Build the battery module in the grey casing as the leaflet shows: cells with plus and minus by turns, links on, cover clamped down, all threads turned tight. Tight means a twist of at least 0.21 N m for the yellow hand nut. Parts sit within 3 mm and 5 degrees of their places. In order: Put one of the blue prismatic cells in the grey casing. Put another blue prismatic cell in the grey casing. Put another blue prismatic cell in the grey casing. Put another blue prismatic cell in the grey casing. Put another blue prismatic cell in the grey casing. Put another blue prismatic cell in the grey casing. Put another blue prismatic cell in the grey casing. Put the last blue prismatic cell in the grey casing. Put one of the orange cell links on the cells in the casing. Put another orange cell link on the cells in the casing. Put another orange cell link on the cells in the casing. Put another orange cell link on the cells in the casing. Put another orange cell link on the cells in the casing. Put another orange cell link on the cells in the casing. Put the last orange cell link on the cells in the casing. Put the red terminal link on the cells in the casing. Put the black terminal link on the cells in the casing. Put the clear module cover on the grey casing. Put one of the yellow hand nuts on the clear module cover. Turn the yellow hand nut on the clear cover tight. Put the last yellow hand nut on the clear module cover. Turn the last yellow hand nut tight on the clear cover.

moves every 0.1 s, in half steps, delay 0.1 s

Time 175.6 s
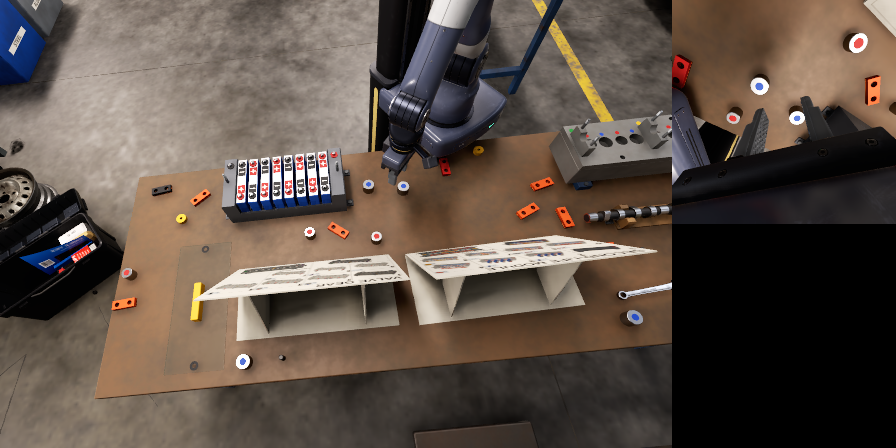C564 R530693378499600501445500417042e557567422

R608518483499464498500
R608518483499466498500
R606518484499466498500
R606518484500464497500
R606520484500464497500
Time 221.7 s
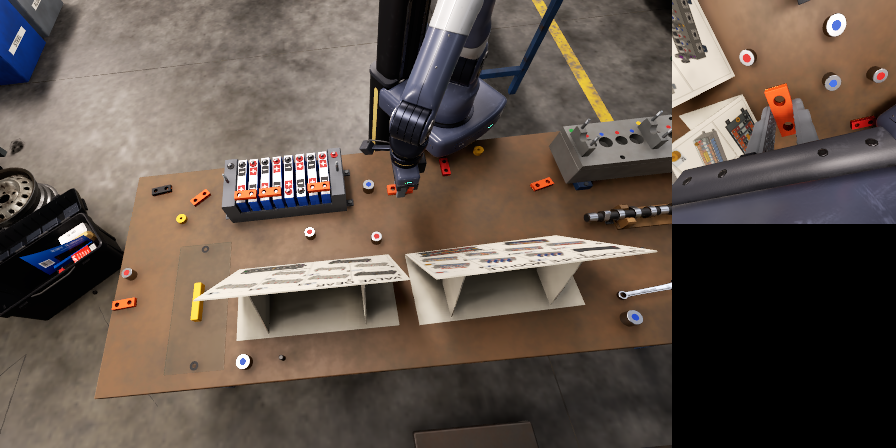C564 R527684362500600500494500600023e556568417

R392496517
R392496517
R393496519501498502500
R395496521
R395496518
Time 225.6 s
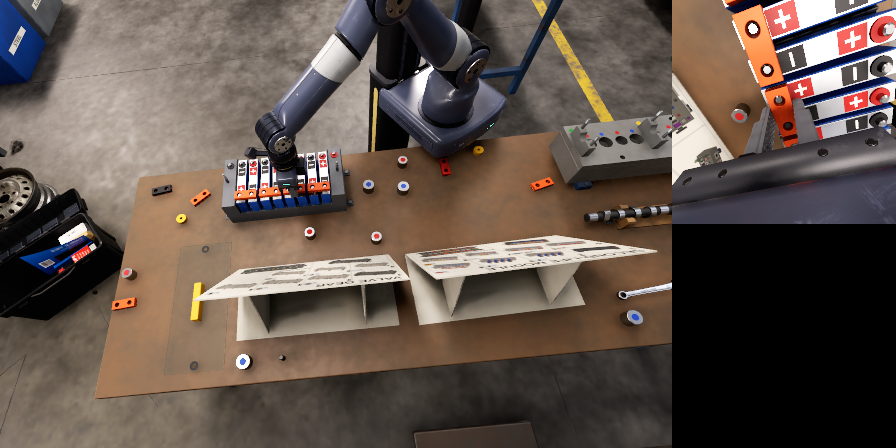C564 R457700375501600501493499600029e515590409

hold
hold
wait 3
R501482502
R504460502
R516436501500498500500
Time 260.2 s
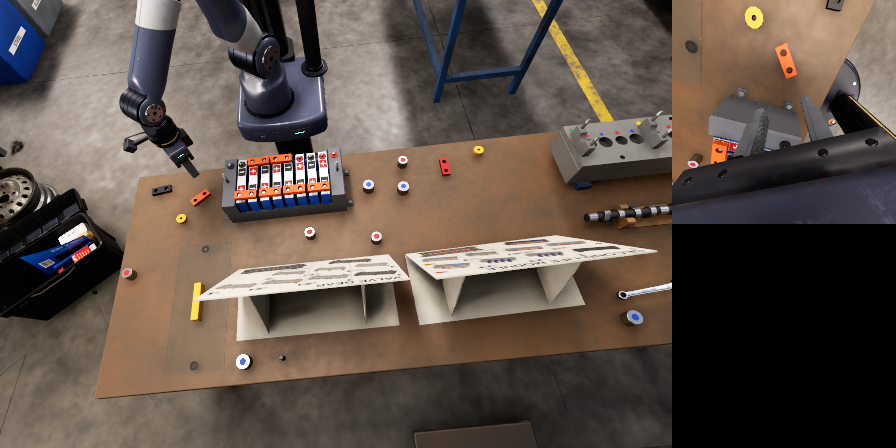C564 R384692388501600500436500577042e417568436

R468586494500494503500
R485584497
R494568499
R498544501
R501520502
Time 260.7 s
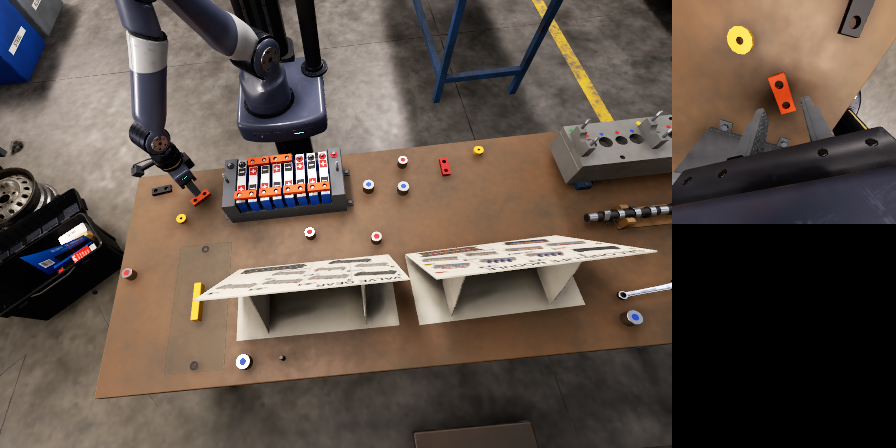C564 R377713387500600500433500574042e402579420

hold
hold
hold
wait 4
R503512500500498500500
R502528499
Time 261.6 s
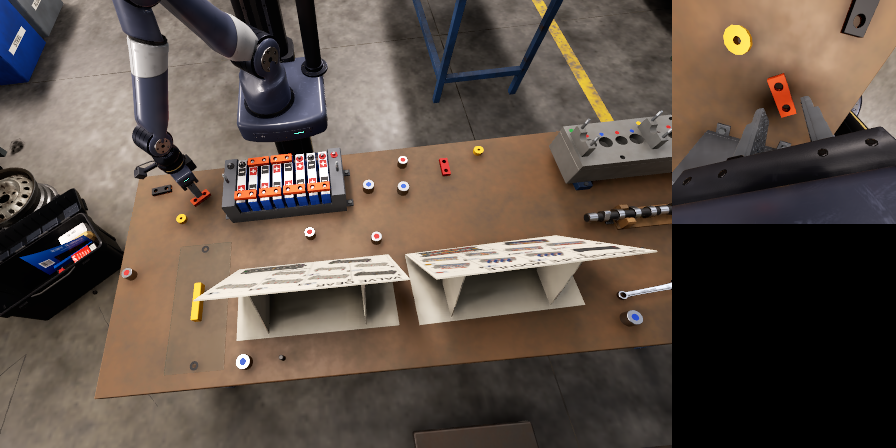C564 R378715387500600500433500574042e401580419

R502540499500498500500
R502542499
R500536500
R500524500
R501512502
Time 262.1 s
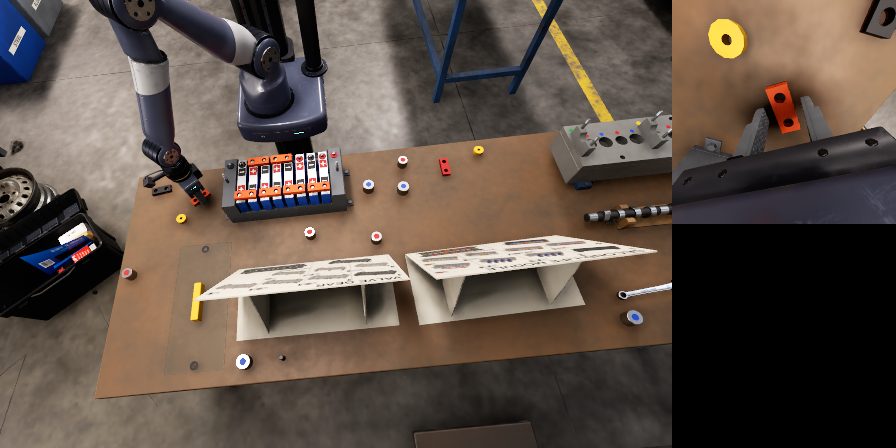C564 R378725387500600500432500573042e397586412

hold
hold
hold
R500498500500500500460
R500500500500500500460
R500500500500500500461
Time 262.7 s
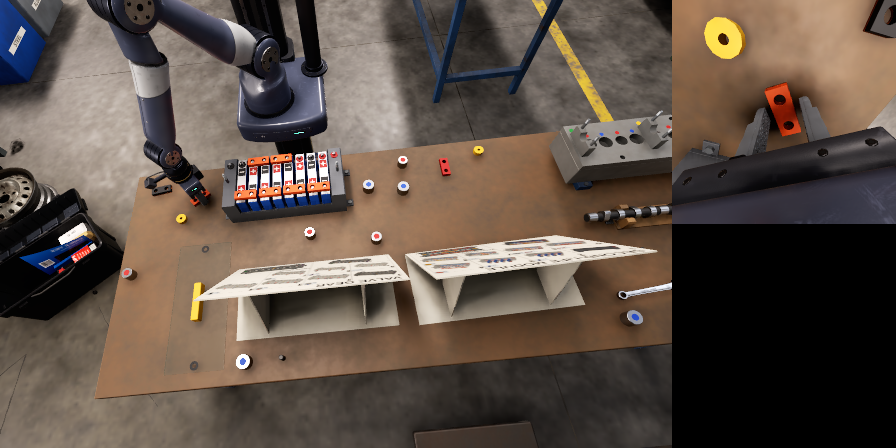C564 R378726387500600500432500573034e396587411

hold
hold
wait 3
R500484503
R501464502
R504440502
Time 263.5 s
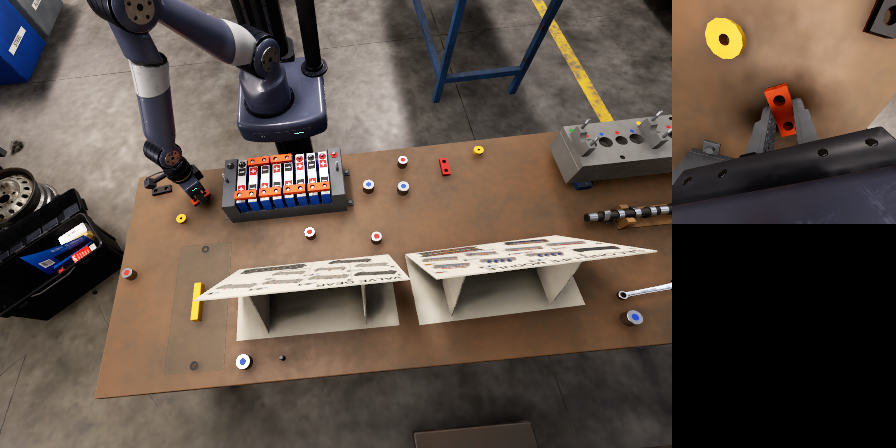C564 R378725387500600500432500573023e396587412

R510422503
R518410504500504500500
R528402506500506500500
R540406510499508498500
R550414509500512497500
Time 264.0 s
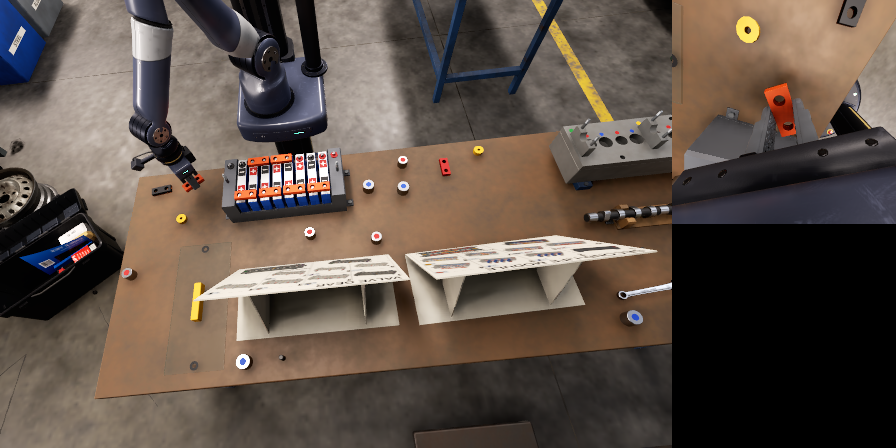C564 R382703388499600500434500575023e409573427

R564426511502516499500
R578434513500518500500
R588452516500518500500
R593470516500520497500
R597486518500522497500
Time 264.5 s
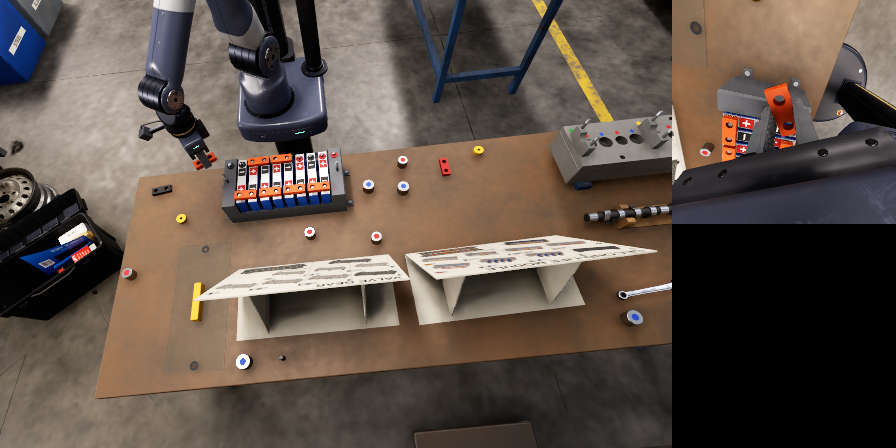C564 R398684390499600500444500583023e426565446

R600498519500524497500
R601508520499524498500
R600516519499522498500
R600518519500522497500
R600518519500522497500
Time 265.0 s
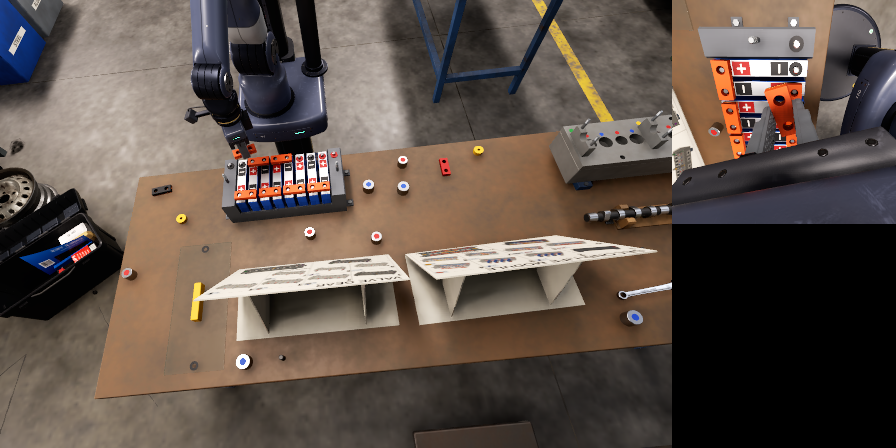C564 R428683396499600499465500594023e432564456

R600518519500524497500
R600520519500524497500
R595524518502520499500
R585528515502518499500
R559530510500514497500
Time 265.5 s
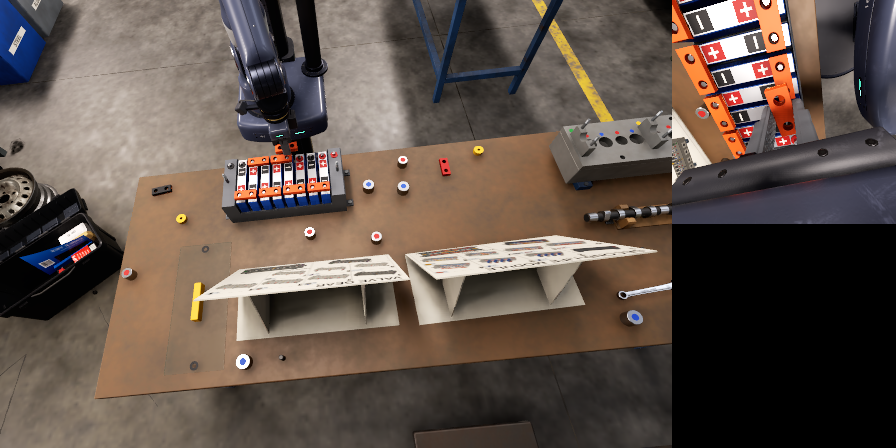C564 R455688402499600500485500599023e436564452

R532530506499508498500
R514520502
hold
hold
hold
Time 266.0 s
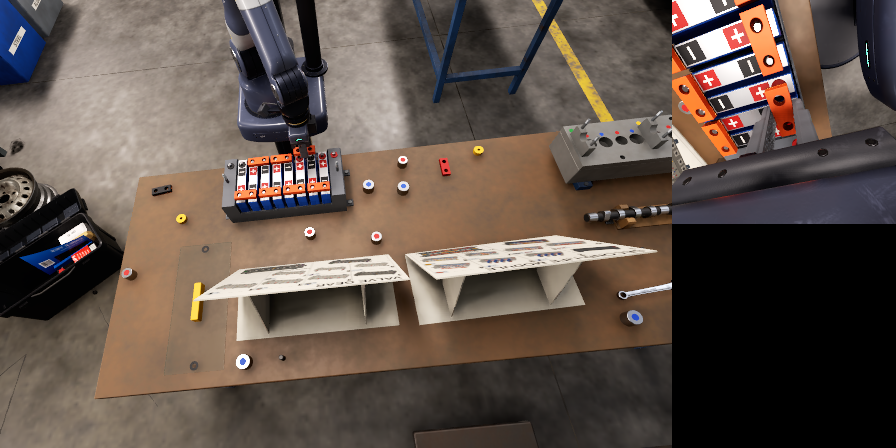C564 R464694403500600500492500600023e441565445

hold
hold
R497500500
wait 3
R498502501
R497506500500500497500
R497508500
R497510500
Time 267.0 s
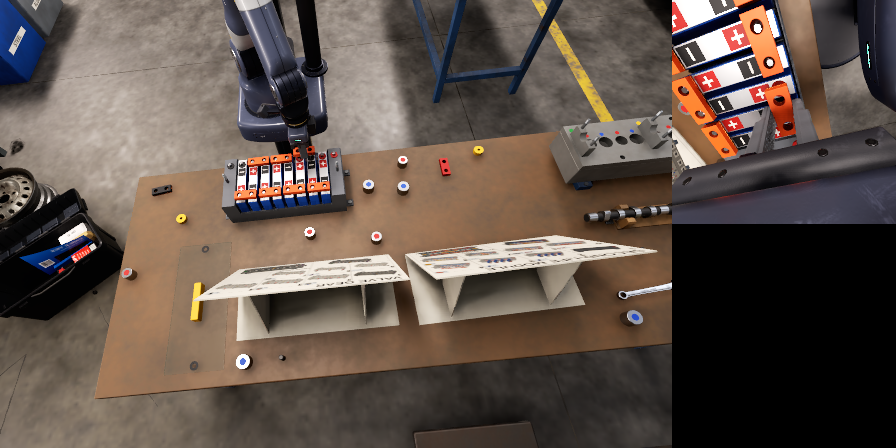C564 R464694403500600500492500600023e441565445

R497510500
R497510500
R498510501
R498510501
R500510500502500499500
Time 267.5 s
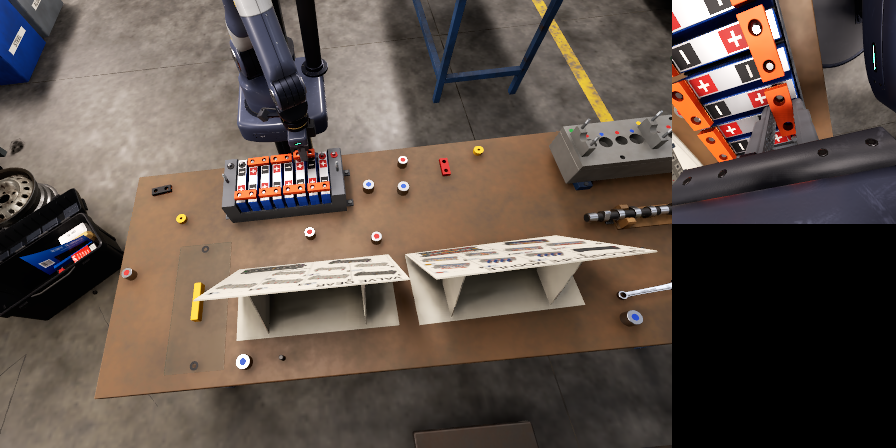C564 R463698403501600500492500600023e443566442

R500510500
R497508500
hold
hold
hold
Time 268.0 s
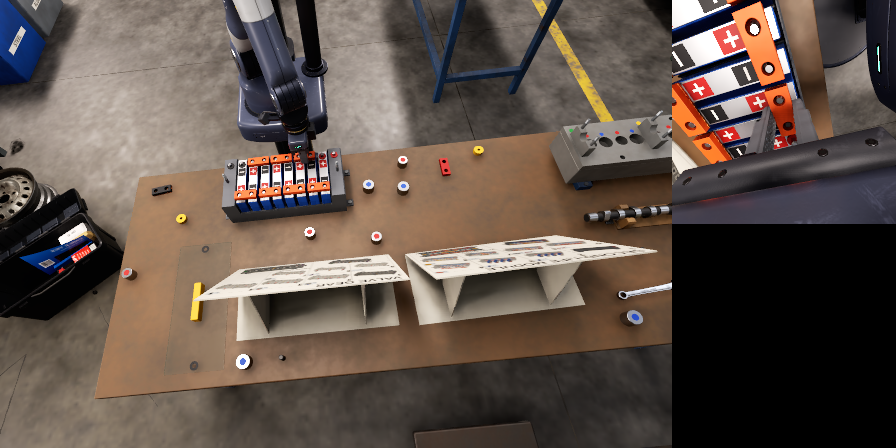C564 R463700403501600501492499600023e444567439

R500500500500502500519
hold
hold
hold
hold
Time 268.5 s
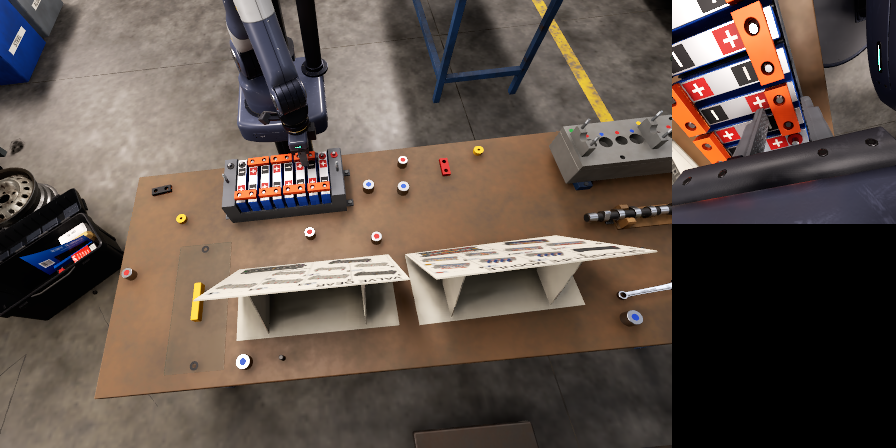C564 R463700403501600501493499600042e444567439

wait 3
R503482500500496500500
R513462500500494500500
R537450499499484498500
R563444497500474500500
R578446496500468500500
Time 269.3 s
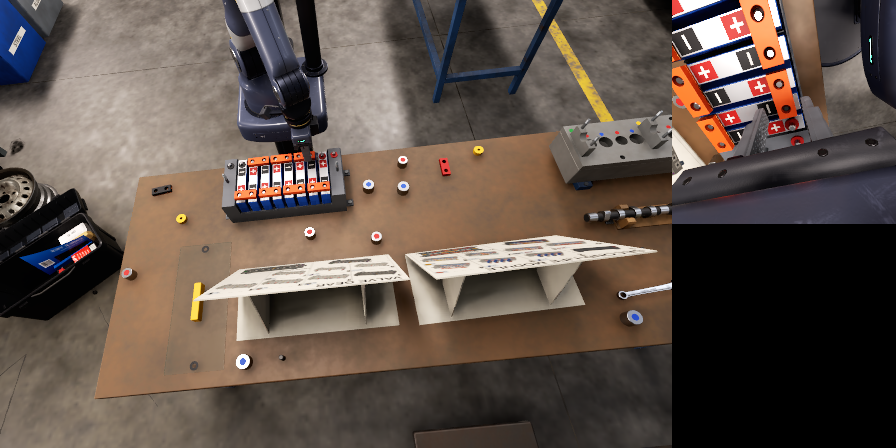C564 R466695403501600501489500599042e442565445

R585452495500464500500
R588458496500464500500
R589460494500462500500
R586462494499464498500
R588462496499464498500
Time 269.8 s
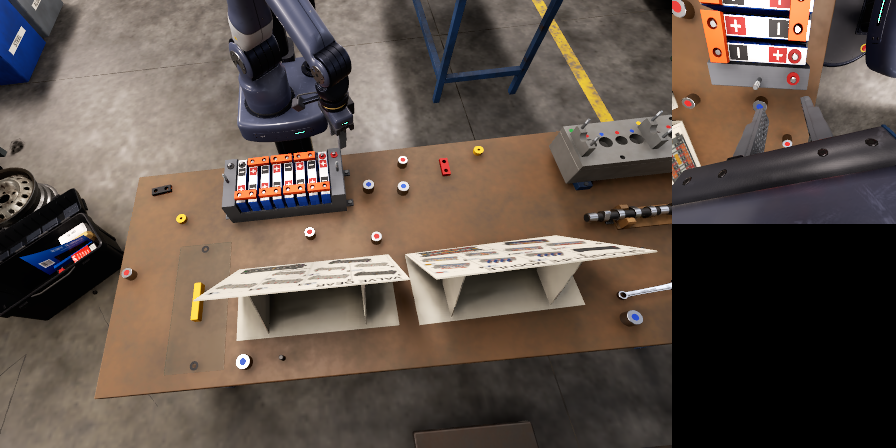C564 R489681402501600500458500591042e446565447

R587472499500464500500
R587484499500462500500
R588500500500462500500
R587512501502464499500
R586526504500464497500
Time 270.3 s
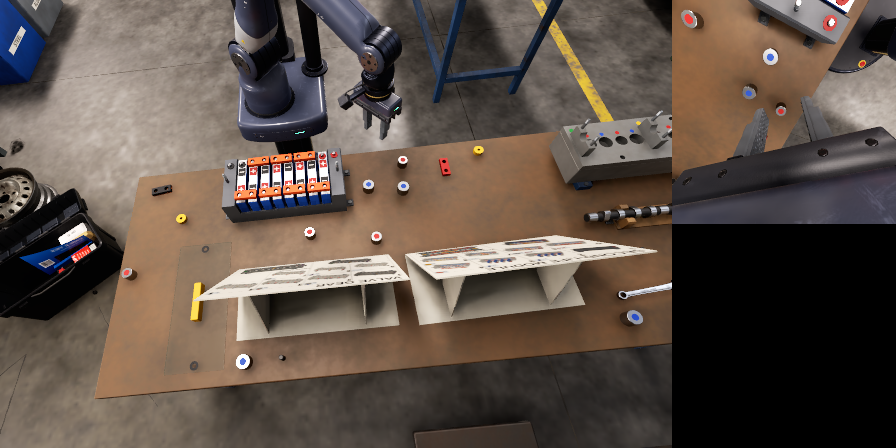C564 R514674401500600500429500570042e458569442

R585538508499464498500
R584552511499464498500
R584560511500464500500
R581562511500464500500
R584564511499464498500
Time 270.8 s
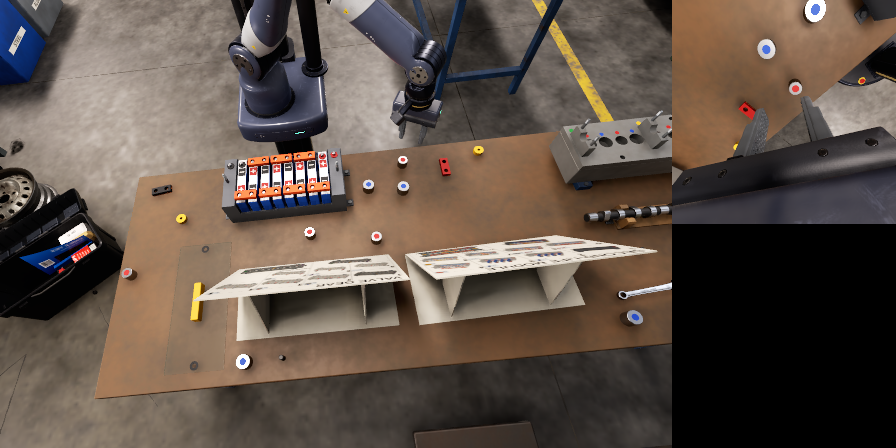C564 R538685403500600500409500541042e478580436

R581564511499466498500
R580564512500466497500
R576566510502468499500
R566564507500472500500
R542552505499482498500
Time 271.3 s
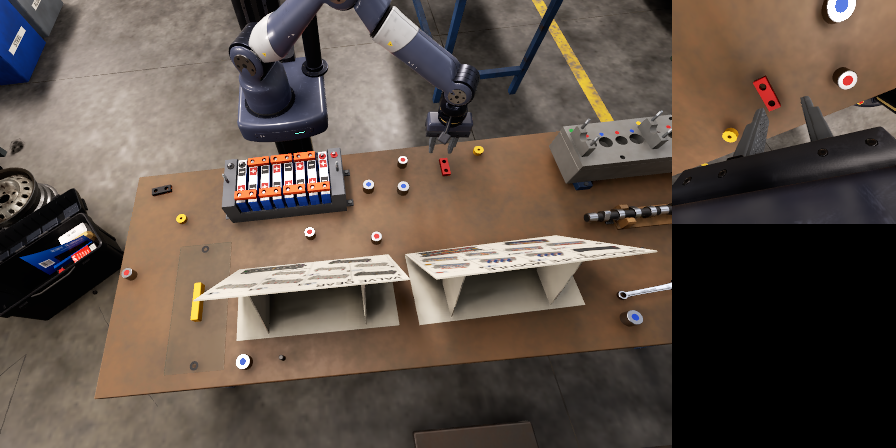C564 R563705406500600500400500506042e499598433

R522538503499490498500
R507520500
R500506500
hold
hold
